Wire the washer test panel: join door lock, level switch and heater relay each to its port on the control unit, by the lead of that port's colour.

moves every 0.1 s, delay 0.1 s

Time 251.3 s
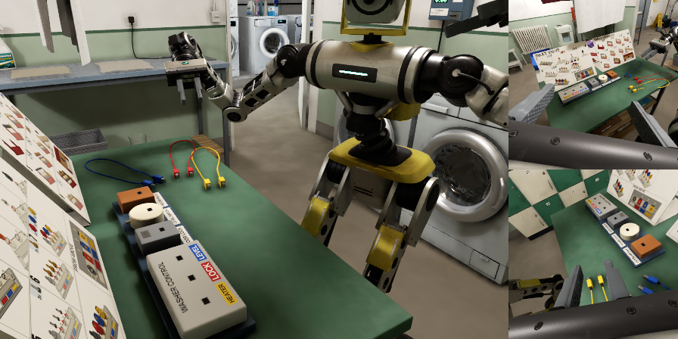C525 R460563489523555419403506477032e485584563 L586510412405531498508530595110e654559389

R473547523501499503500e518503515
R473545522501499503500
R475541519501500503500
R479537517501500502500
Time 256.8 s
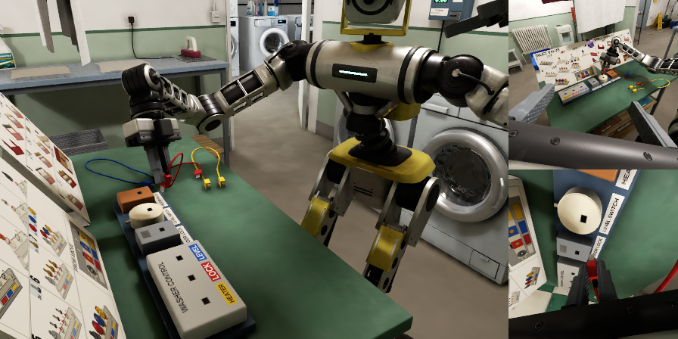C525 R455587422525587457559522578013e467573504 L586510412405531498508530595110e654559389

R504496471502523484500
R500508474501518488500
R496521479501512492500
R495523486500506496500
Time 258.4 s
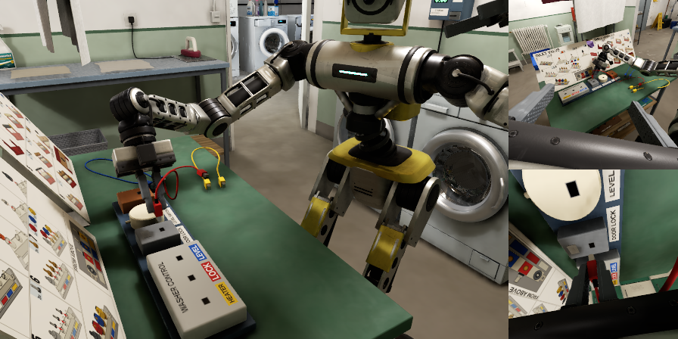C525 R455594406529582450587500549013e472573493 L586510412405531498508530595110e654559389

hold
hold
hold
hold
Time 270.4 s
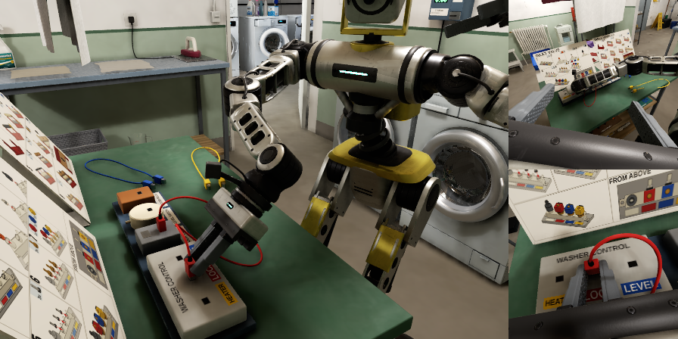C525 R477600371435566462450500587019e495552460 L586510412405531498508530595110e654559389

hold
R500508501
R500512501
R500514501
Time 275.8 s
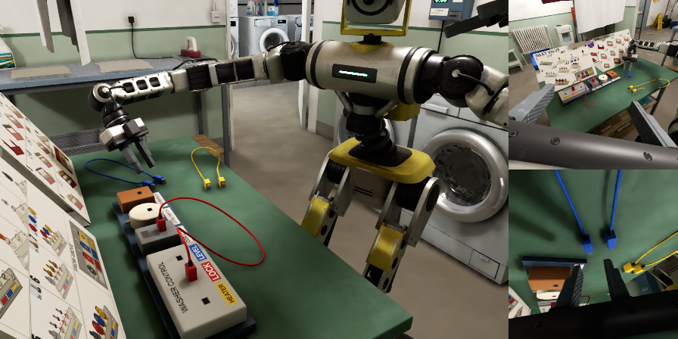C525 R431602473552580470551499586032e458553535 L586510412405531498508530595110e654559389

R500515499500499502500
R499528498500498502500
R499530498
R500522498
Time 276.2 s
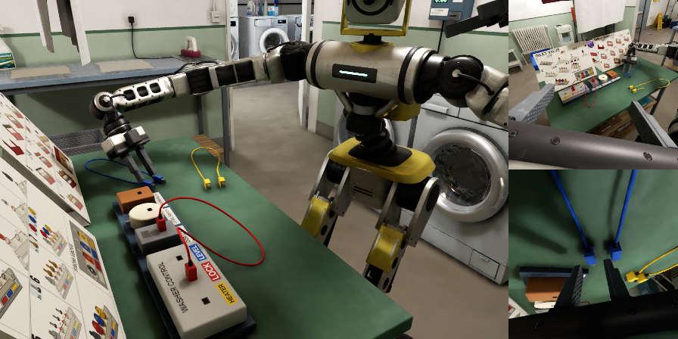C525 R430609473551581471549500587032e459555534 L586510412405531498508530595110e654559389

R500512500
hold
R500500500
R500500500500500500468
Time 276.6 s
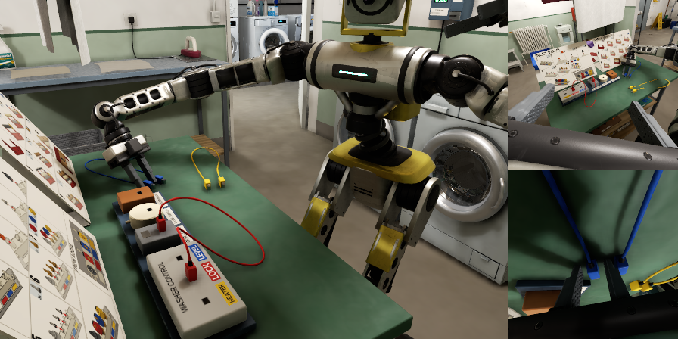C525 R430614473551581471549500587032e459557532 L586510412405531498508530595110e654559389

R500500500
hold
hold
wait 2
R500485500
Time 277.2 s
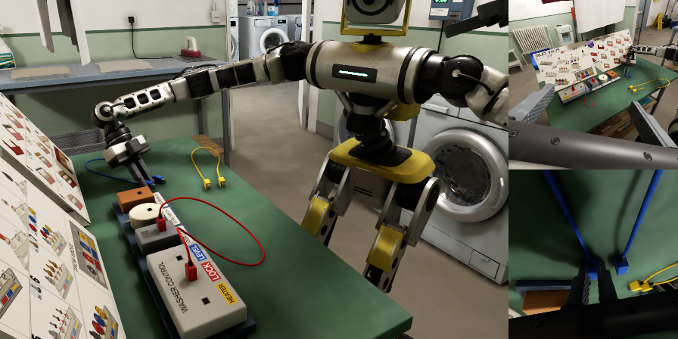C525 R430614473551581471549500587013e459557532 L586510412405531498508530595110e654559389

R500470499
R499457494494497501500
R500453488487494502500
R499458482480491503500
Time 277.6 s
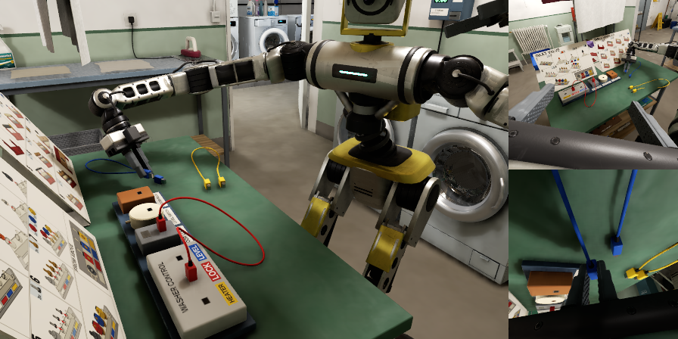C525 R430603471551581469548503588013e458554534 L586510412405531498508530595110e654559389

R499466477475489504500
R500472475473488505500
R501474476473488507500
R502476477474488510500
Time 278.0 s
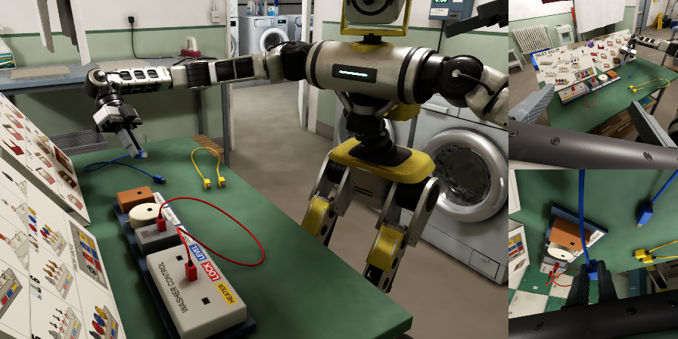C525 R430587463552570451533536587013e458552534 L586510412405531498508530595110e654559389

R503479479475487511500
R504482480476487513500
R505485481477488515500
R507489482478488517500e500503502
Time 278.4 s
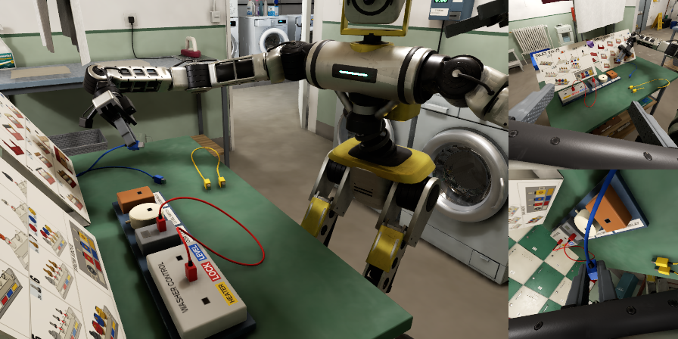C525 R431578453553557437509570571013e458554533 L586510412405531498508530595110e654559389

R508491484479487518500
R509495485481487519500
R510497486482487520500
R510498487483487521500
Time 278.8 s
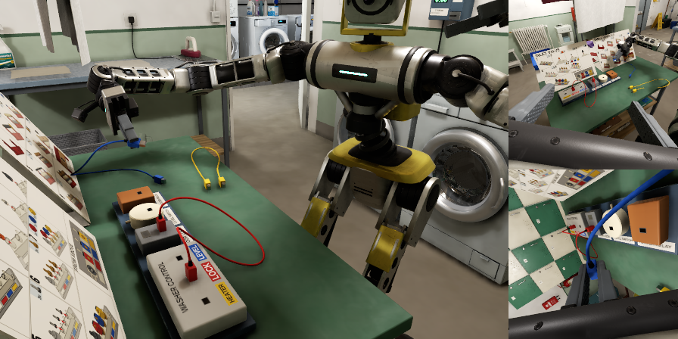C525 R435574446551550430477586545013e459555534 L586510412405531498508530595110e654559389

R511500488484487522500
R512502489485487522500
R513505490486487523500
R513505490487487523500
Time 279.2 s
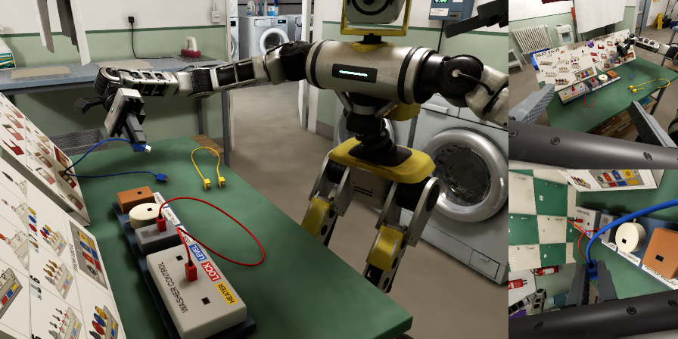C525 R439574441549549428444581517013e459558534 L586510412405531498508530595110e654559389

R513506490488486523500
R513507491488486524500
R513508491488486524500
R514508492489485524500
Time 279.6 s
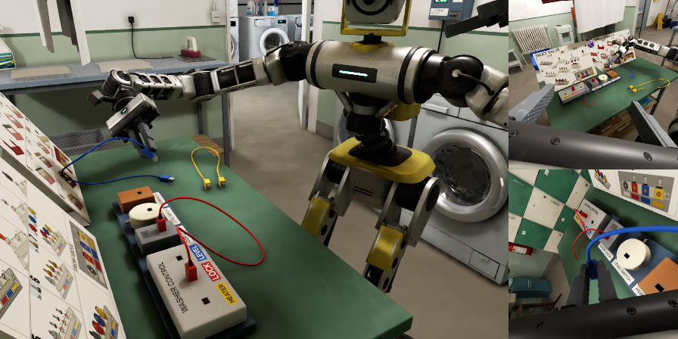C525 R445576437546552428418557489013e460561535 L586510412405531498508530595110e654559389

R515509492490484524500
R514509492490484524500
R513511492491485523500
R507520491492488518500
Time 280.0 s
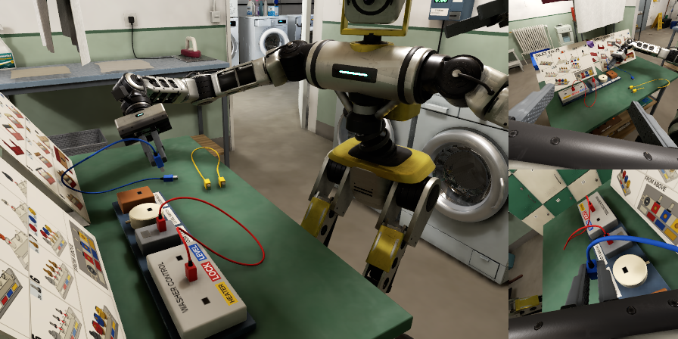C525 R451580433543556429410522463013e461563535 L586510412405531498508530595110e654559389

R501529490494492512500
R497527491497496506500
R496518494
R498509498500500500500
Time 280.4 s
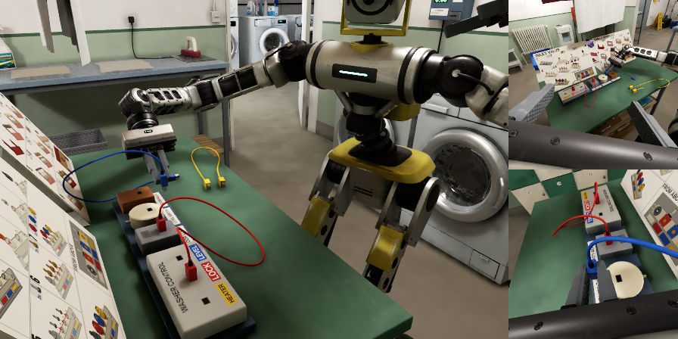C525 R452590429541558430413500450013e462567532 L586510412405531498508530595110e654559389

hold
hold
hold
R494501496
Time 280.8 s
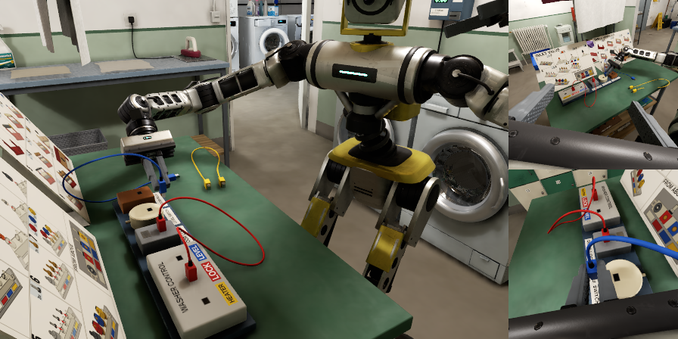C525 R452592429541558430413500450013e462568531 L586510412405531498508530595110e654559389

R487503492
R485506491
R486508492
R490507494
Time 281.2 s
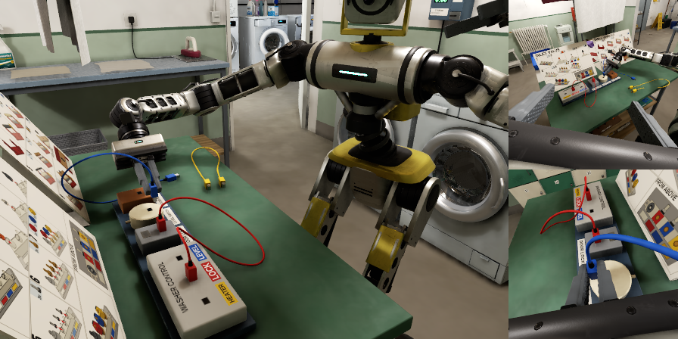C525 R447594426541558430413500450013e462569527 L586510412405531498508530595110e654559389

R494507496
R497507499
R500507500
R500507500
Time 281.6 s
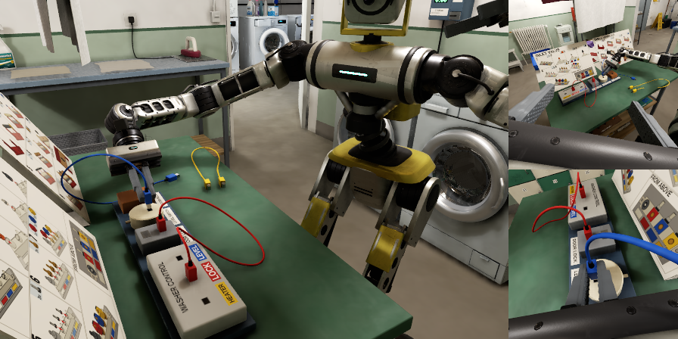C525 R445597425541558430413500450013e462569523 L586510412405531498508530595110e654559389

R500507500
R500508500
R500509499
R500508499
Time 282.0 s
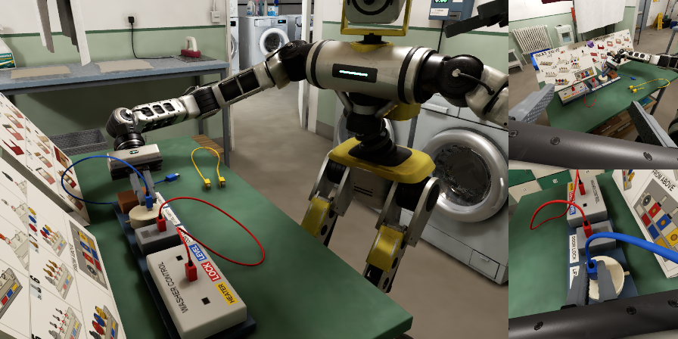C525 R445600425541558429413500450013e463570523 L586510412405531498508530595110e654559389

hold
hold
R500509499
R500513499
R500515499
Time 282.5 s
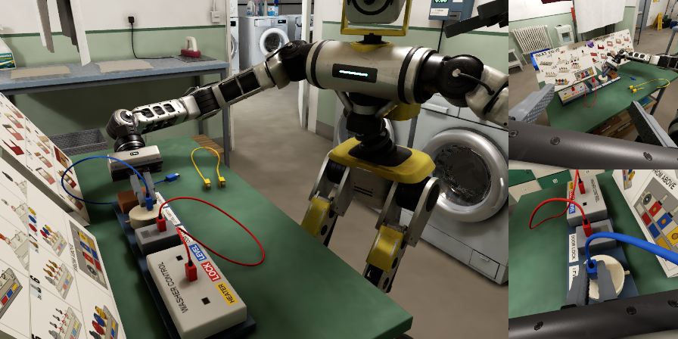C525 R445600425541557429413500450013e463571523 L586510412405531498508530595110e654559389

R500517499501500501500
R500514499
R500513499
R500507499
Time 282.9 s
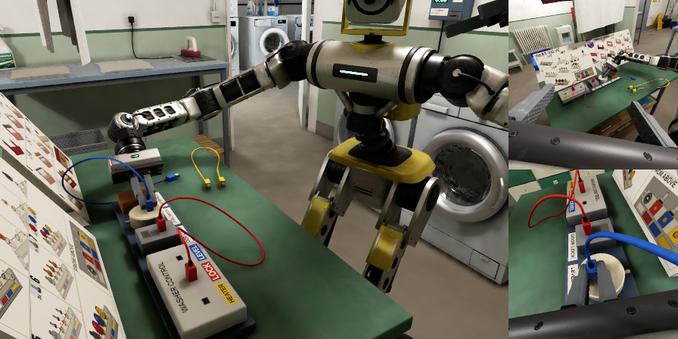C525 R445602425541556428414499450013e463572523 L586510413405531498508530595110e654559389

R500502499
R500500499
hold
hold
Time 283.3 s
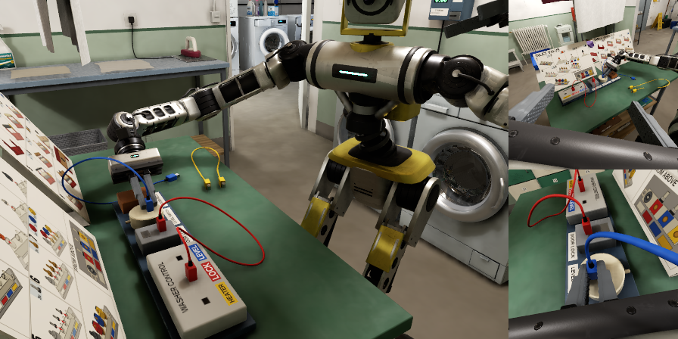C525 R445602425541558429414500450013e463571523 L586510412405531498508530595110e654559389

R500500499500500500519
hold
hold
hold
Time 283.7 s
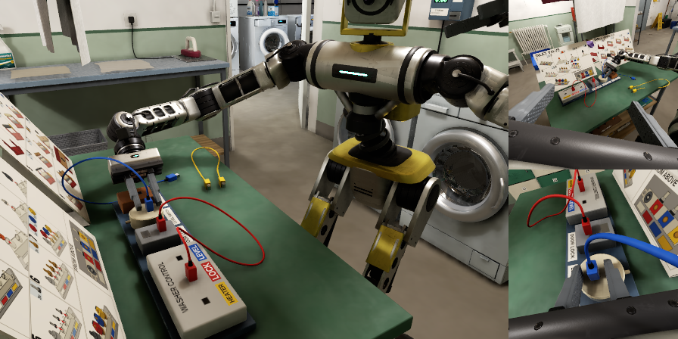C525 R445602425541558429414500450032e463571523 L586510412405531498508530595110e654559389

R496496505500500500506
R491489514
R488475521
R488461523
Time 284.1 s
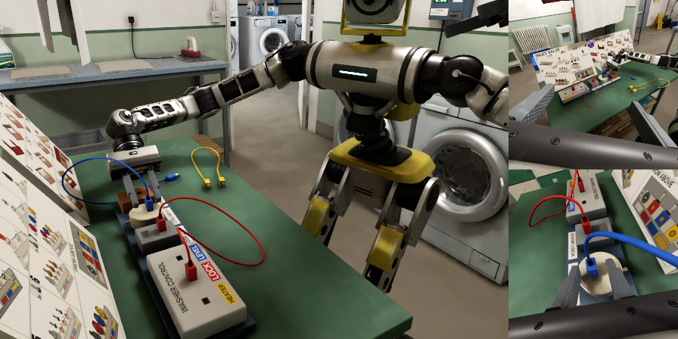C525 R443599427541558429413500450038e463570525 L586510412405531498508530595110e654559389

R491457523505500499500
R497466524513500496500
R502480526520500494500
R503493530525501493500
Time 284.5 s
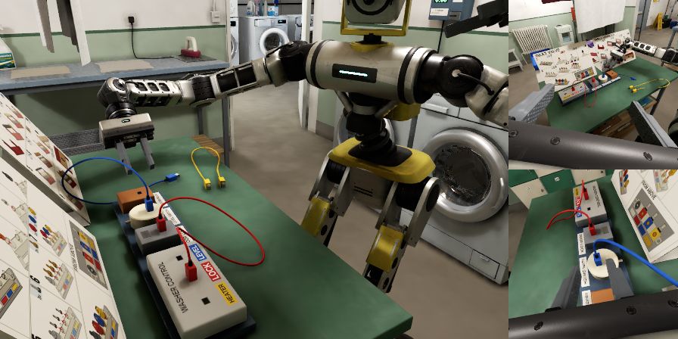C525 R440584437542563434414506450038e460562530 L586510412405531498508530595110e654559389

R503501532528503493500
R503505531529505494500
R503507530528507495500
R503508529527509496500
